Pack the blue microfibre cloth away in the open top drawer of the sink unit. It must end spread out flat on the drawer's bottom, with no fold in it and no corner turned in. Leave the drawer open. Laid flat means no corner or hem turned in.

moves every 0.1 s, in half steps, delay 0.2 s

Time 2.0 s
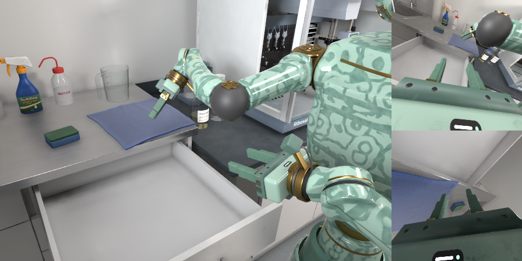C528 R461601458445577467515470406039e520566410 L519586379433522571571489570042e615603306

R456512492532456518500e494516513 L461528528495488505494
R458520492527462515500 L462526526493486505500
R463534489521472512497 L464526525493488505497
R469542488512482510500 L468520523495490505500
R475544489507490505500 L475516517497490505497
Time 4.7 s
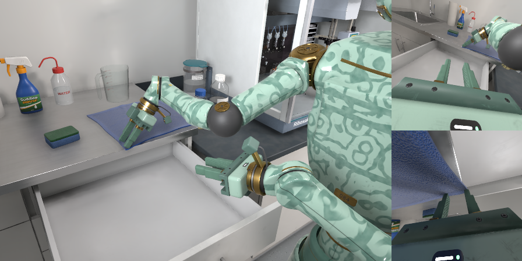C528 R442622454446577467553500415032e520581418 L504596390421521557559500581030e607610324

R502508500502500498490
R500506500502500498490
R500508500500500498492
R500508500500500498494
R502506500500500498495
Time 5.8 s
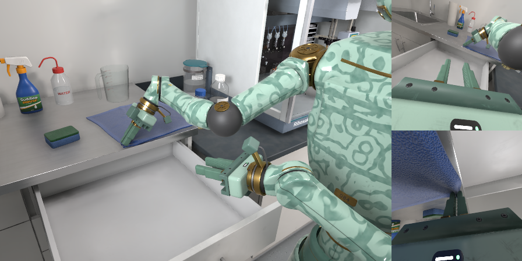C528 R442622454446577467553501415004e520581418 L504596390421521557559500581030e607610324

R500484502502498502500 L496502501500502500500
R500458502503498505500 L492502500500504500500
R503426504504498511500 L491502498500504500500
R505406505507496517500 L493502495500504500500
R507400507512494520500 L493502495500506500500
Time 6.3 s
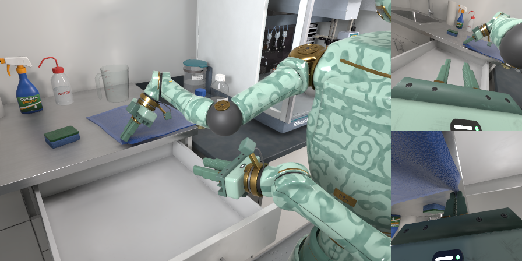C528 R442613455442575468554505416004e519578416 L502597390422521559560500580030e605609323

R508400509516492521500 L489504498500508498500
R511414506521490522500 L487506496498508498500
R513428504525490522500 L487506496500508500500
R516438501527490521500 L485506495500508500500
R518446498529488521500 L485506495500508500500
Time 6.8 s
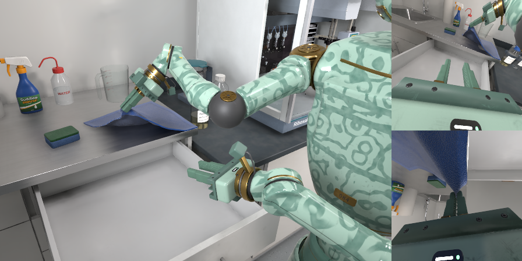C528 R445588457430568476557531423004e521571411 L499599389427522564566500575030e602604320

R519446494529486521500 L487504496500508500500
R520444490528486519500 L489502496500506500500
R522440486528488519500 L493502497500506500500
R520438480530488517500 L493502497
R519436474531486514500e516508487 L493502497500504500500
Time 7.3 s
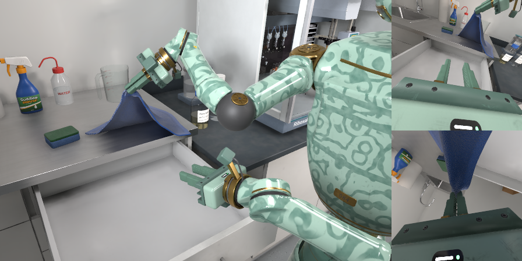C528 R450572454421559484556560443004e526570404 L495600387431522569571500570030e599601320

R518432470531486514500e506526501 L493502497498504498500
R520430466531484512500e498532511
R519428462531484510500e498514509 L500500500500500500500
R519426460531486510500e497498505
R520426457531486510500e498490498
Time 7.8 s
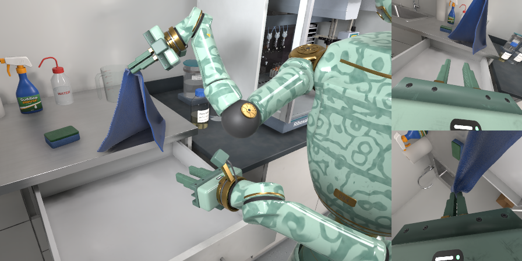C528 R456551444416553491553581475004e527573404 L494600387433523571573500569030e597600321

R520436455530486508500e504482489
R519448453528486507500e506492491
R520486455517492505500e508524500
R517520462e516548501
R513522465e515542503
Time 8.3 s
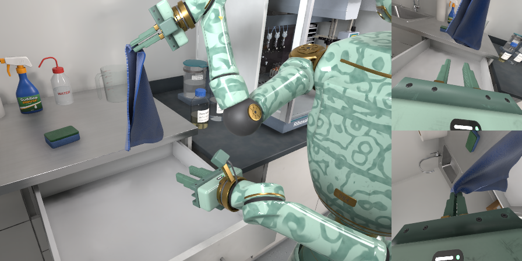C528 R461540432414550494550587500004e529573402 L494600387433522571573500569030e597600321

R512506469e504526509
R511500475e503514504
R510500480500498500500e507506496
R507498482
R506498489
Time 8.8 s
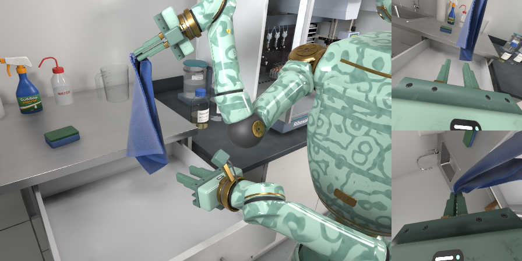C528 R464543424413550494550587500004e531580403 L494600387433523571573500569030e597600321

hold
R502498500
hold
hold
hold
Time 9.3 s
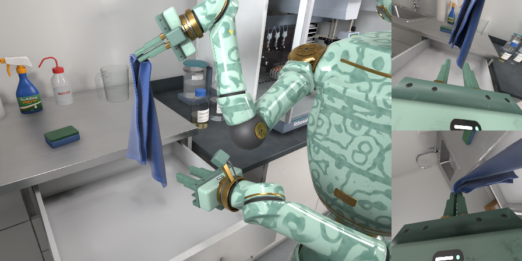C528 R464543422414550494550587500004e532581402 L494600387433523571573500569030e597600321

hold
R502498502
hold
hold
hold
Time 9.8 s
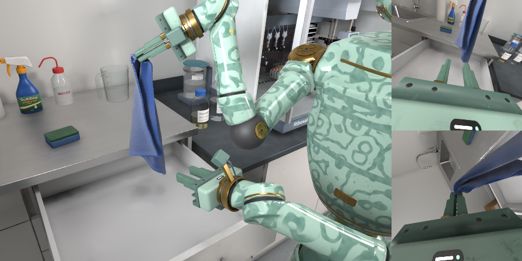C528 R465543423414550494550587500004e532580402 L494600387433523571573500569030e597600321

hold
hold
hold
hold
hold
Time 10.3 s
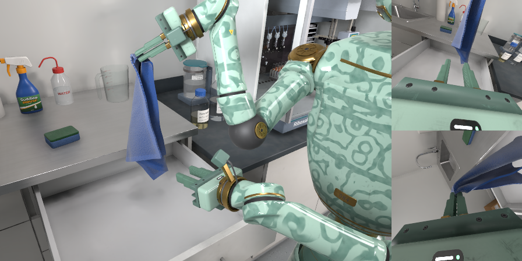C528 R465543423414550493550587500004e532580402 L494600387433523571573500569030e597600321

hold
hold
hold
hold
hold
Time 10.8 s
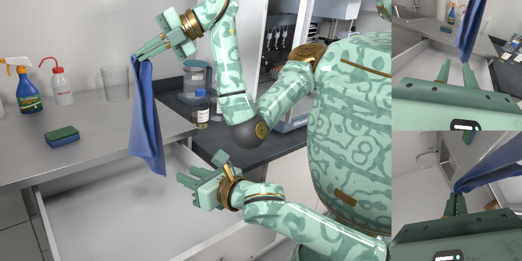C528 R465543423414550494550587500004e532580402 L494600387433523571573500569030e597600321

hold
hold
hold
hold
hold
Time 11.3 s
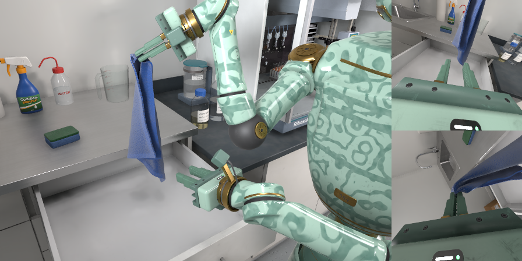C528 R465543423414550494550587500004e532580402 L494600387433523571573500569030e597600321

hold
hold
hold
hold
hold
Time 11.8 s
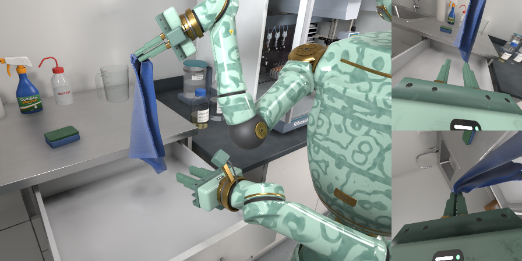C528 R465543423414550494550587500004e532580402 L494600387433523571573500569030e597600321

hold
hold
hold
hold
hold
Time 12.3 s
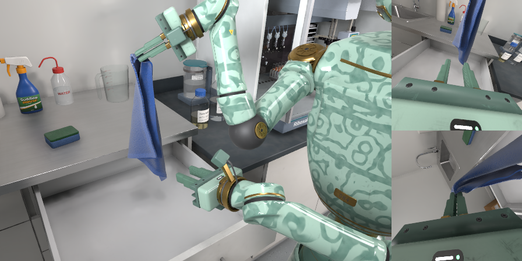C528 R465543423414550494550587500004e532580402 L494600387433523571573500569030e597600321

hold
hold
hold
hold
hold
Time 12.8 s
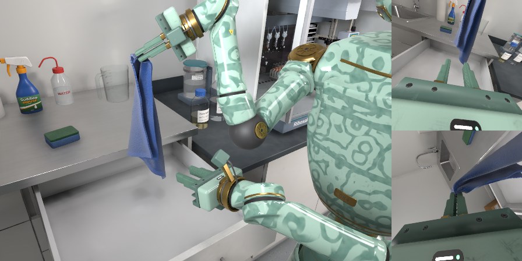C528 R465543423414550494550587500004e532580402 L494600387433523571573500569030e597600321

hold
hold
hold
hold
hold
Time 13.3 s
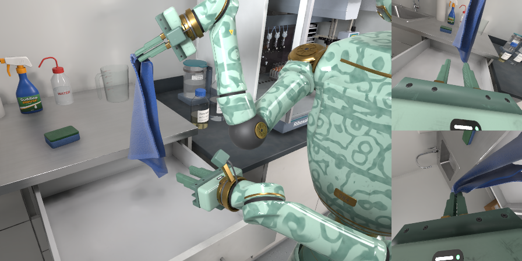C528 R465543423414550494550587500004e532580402 L494600387433523571573500569030e597600321

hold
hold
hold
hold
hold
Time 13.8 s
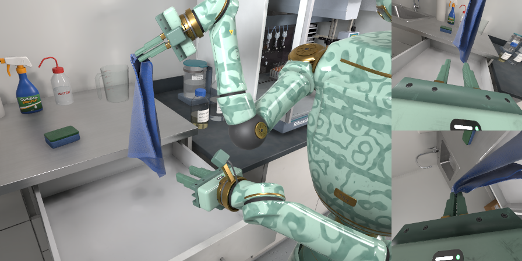C528 R465543423414550494550587500004e532580402 L494600387433523571573500569030e597600321

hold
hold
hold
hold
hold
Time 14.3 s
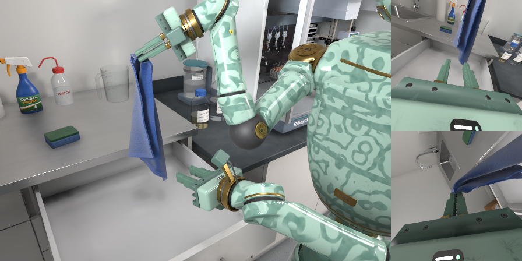C528 R465543423414550494550587500004e532580402 L494600387433523571573500569030e597600321

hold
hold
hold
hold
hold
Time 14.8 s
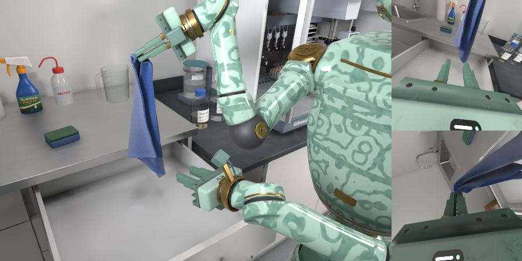C528 R465543423414550494550587500004e532580402 L494600387433523571573500569030e597600321

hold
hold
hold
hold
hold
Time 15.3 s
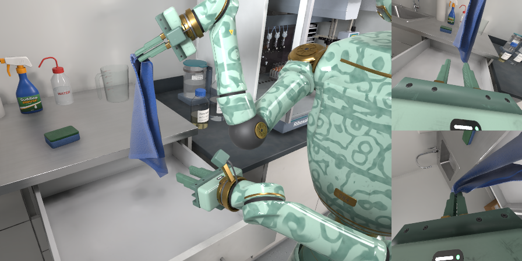C528 R465543423414550494550587500004e532580402 L494600387433523571573500569030e597600321

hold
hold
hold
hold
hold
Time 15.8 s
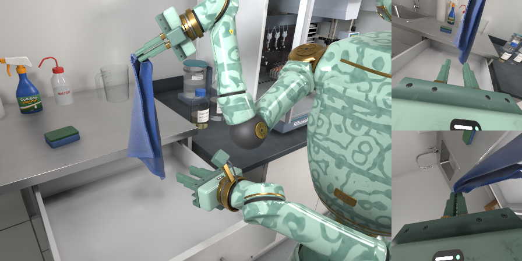C528 R465543423414550494550587500004e532580402 L494600387433523571573500569030e597600321

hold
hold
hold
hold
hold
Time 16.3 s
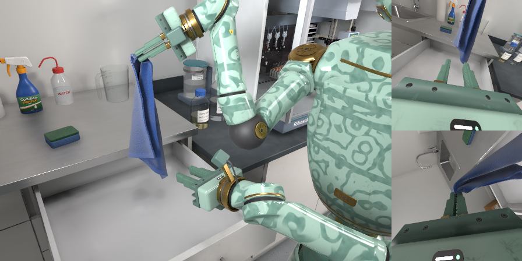C528 R465543423414550494550587500004e532580402 L494600387433523571573500569030e597600321

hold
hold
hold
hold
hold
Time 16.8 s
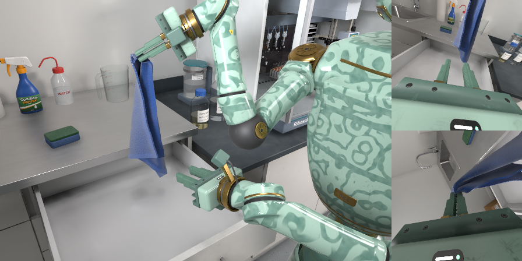C528 R465543423414550494550587500004e532580402 L494600387433523571573500569030e597600321

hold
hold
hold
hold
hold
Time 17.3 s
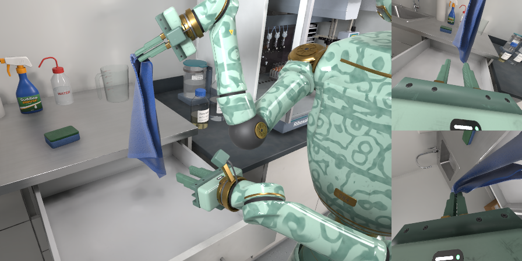C528 R465543423414550494550587500004e532580402 L494600387433523571573500569030e597600321

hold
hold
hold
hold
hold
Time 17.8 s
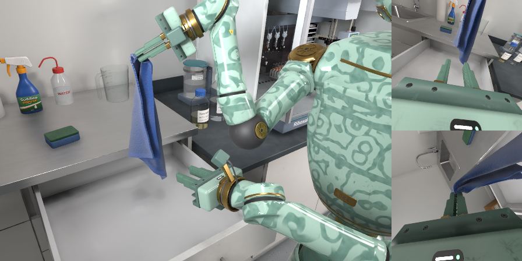C528 R465543423414550494550587500004e532580402 L494600387433523571573500569030e597600321

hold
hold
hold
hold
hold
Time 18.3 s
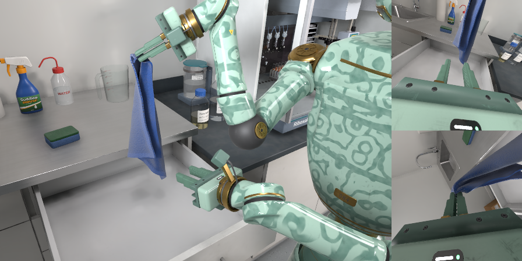C528 R465543423414550494550587500004e532580402 L494600387433523571573500569030e597600321

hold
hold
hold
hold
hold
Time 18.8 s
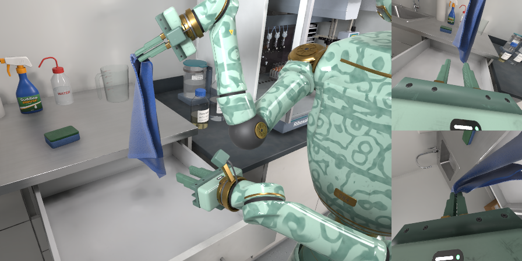C528 R465543423414550494550587500004e532580402 L494600387433523571573500569030e597600321

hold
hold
L489498518500498500503
L475498538500496500509
L460496557500492500500
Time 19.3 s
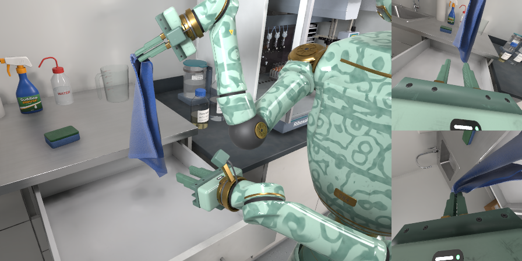C528 R465542422413550494550587500004e532580402 L493600388433523571572500569033e596600322

L454496568500490500503
L454500566500492500500
L456504554500494500500
L458506545
L459508539500496500500
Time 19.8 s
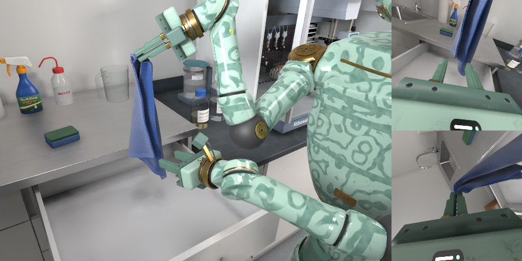C528 R465543423414550494550587500004e532580402 L481600405429522566568500573042e586596338

L463510532
L471508526
L482504514
hold
hold
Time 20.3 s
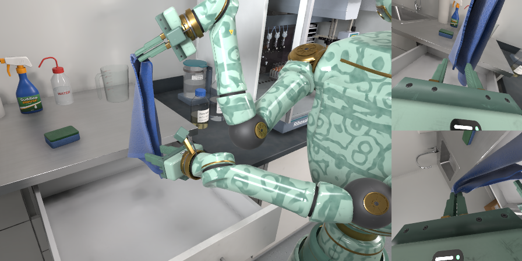C528 R464543423414550494550587500004e532580402 L472603413428522565567499574042e581590353

L502500500498500500460
L502500502498500500460
L500498500500500500469
hold
hold
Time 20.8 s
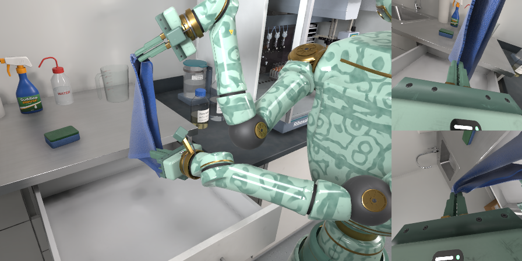C528 R465543423414550493550587500004e532580402 L472603413428523565567500574003e581590352

hold
hold
L502498502
hold
hold
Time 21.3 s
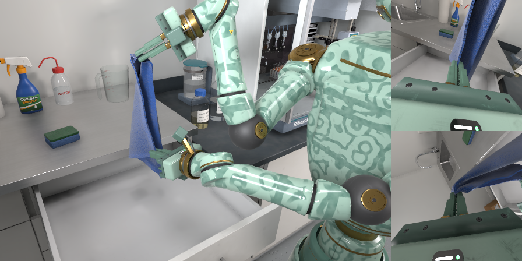C528 R465543423414550494550587500004e532580402 L472603413428523565567500574003e581590352

L502498500
hold
hold
hold
hold
hold
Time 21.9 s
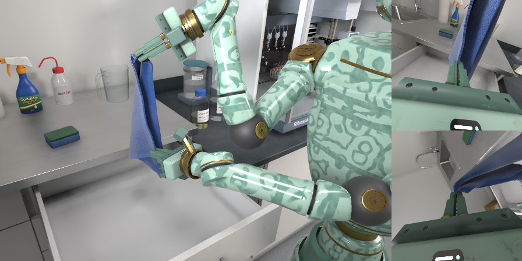C528 R465543423414550494550587500004e532580402 L472603413428523565567500574003e581590352

hold
hold
hold
R495502503508494498500 L504492491500498498500
R487504509516488497500 L510482478497496495500
R480508512524484495500 L513474465495496493500
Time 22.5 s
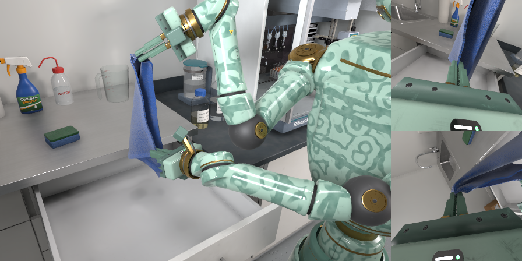C528 R464543423414550493550586503004e532580402 L473602412427523565566500575003e581590351

R476510515530478496500 L516468456494494491500
R473512518532476496500 L517466452494492489500
R473512518531476494500 L517464452494492489500
R473514518533476493500 L517466452494492489500
R474520515533476493500 L515466452492492489500
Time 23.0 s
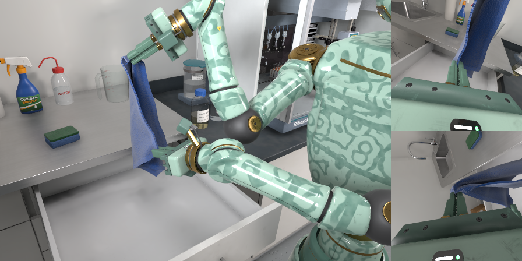C528 R457546427419557491551578535004e527577405 L476594400425533558561499579003e582586335

R478528513531476494500 L515466454492492489500
R482536510533474493500 L514468458494492489500
R485548505533474493500 L513472461494492489500e503476473
R488558502534476495500 L513474463492492489500
R490564500534476495500 L511476463492492489500
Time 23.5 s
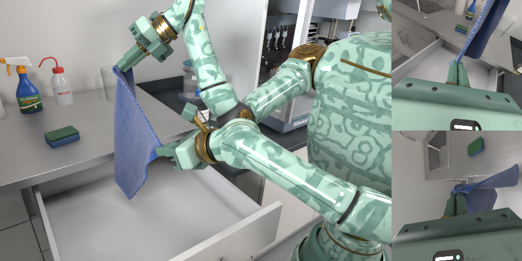C528 R451554430425565491544561566004e525578409 L480586389425543550555498584003e583578325

R492564500531476494500 L512476467494492489500
R494564499531476494500 L512478467494492489500
R494562499531478494500 L512478467492492491500
R494550499526482495500 L509482472495492493500
R495536503520488498500 L508486478496494493500
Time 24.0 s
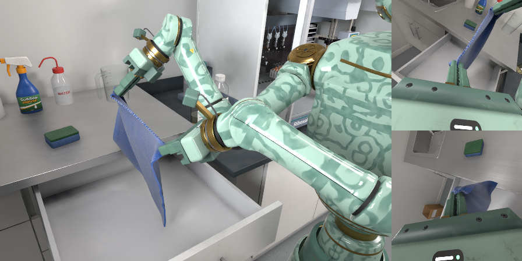C528 R448572429431572494528534590004e528590412 L483579379426554541548499588003e583570319

R497518507 L506492487
R497506507504500501500
hold
hold
hold
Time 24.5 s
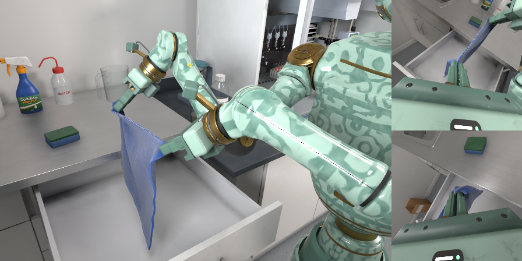C528 R447579428433574496520524595004e529593413 L484577376428558538546499589003e583567318

hold
hold
hold
hold
hold
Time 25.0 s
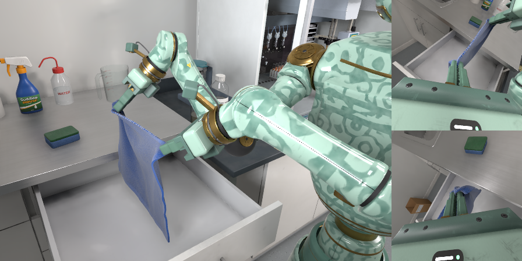C528 R447579428433574496520524595004e529593414 L484577376428558538546499589003e583567318

hold
hold
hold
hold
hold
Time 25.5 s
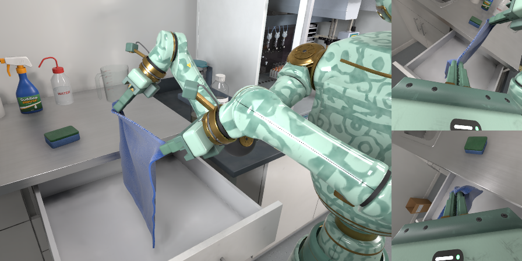C528 R447579428433574496520524595004e529593414 L484577376428558538546499589003e583567318

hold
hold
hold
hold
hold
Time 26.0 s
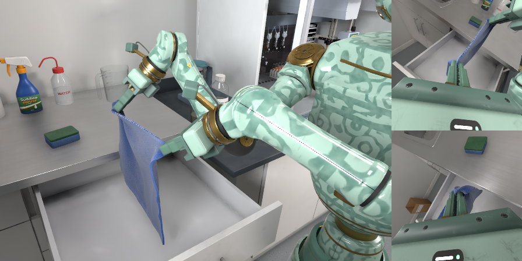C528 R447579428433574496520524595004e529593414 L484577376428558538546499589003e583567318

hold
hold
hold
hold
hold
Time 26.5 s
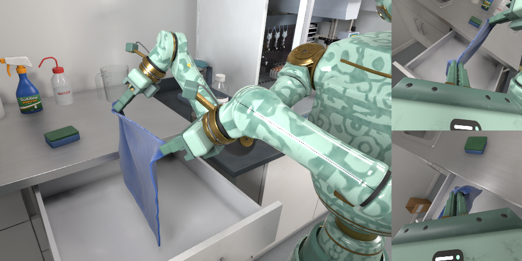C528 R447579428433574496520524595004e529593414 L484577376428558538546499589003e583567318

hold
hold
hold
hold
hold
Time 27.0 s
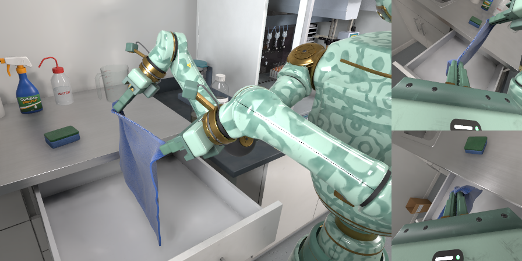C528 R447579428433574496520524595004e529593414 L484577376428558538546499589003e583567318

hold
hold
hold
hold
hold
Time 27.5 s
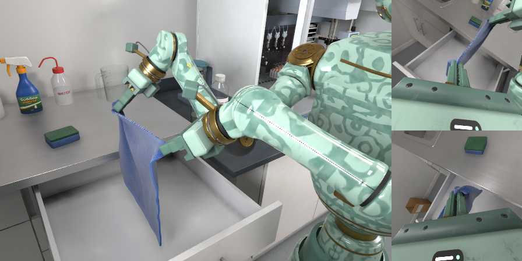C528 R447579428433574496520524595004e529593414 L484577376428558538546499589003e583567318

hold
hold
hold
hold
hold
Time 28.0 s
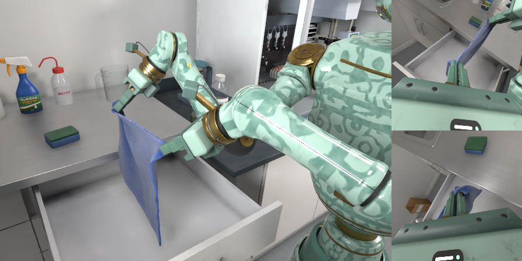C528 R447579428433574496520524595004e529593414 L484577376428558538546499589003e583567318

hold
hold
R478508480 L484502481
R453518448 L460506465
R425522431 L435508450
R408524428 L421510442
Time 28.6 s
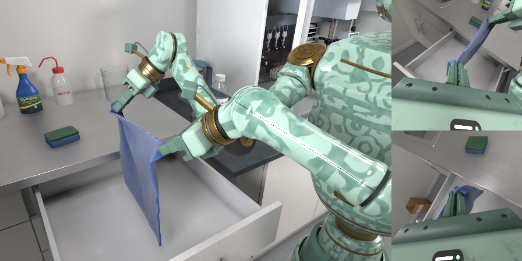C528 R444581424433574496521523595004e529592414 L481577374428558538546499589003e582566320

R419530439 L431516450498498502500
R443536458 L452524465
R481542487 L487536488
R514550511500500502500 L518550511
R540564529505498497500 L543566524495504495500
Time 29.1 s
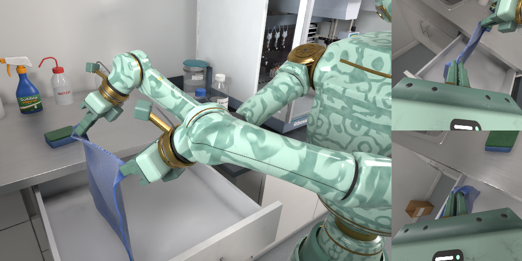C528 R425590409433575497521523595004e525587415 L465583363428558538546500589003e576564332

R555574542512494489500 L560574537489508488500
R565574550516490487500 L568576544486510482500
R570568553517488484500 L570576545486512478500
R572566555519488482500e538554527 L570576545483514477500e507520496
R572568555521486482500 L572576545481516475500
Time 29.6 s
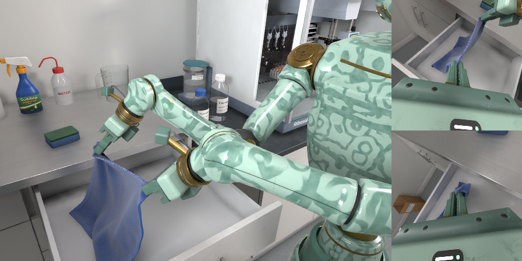C528 R439609418439579499516513598004e536604418 L478602371436568536551503586003e581573324

R572568555522486479500 L572574547481518475500
R572566555522486479500 L570574545480518473500
R574566555522484479500 L572576545480516473500
R574568553522484479500 L572574547480516473500
R569570550521486482500 L568574544480516473500
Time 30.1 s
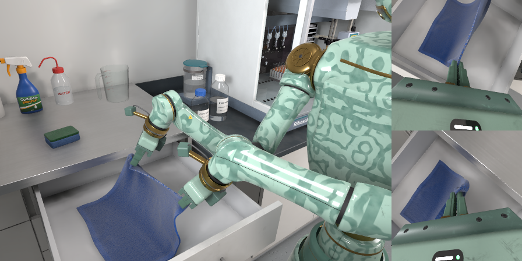C528 R459628432454588508501492600004e548617425 L497623383458586529563504577003e580576328

R567570550521486482500 L565578540481516475500
R562566547521486482500 L558574537481516477500
R555562542519488482500 L554568534484514479500
R551554539517490484500 L549560529486512480500
R547546533514490489500 L542552526487510484500
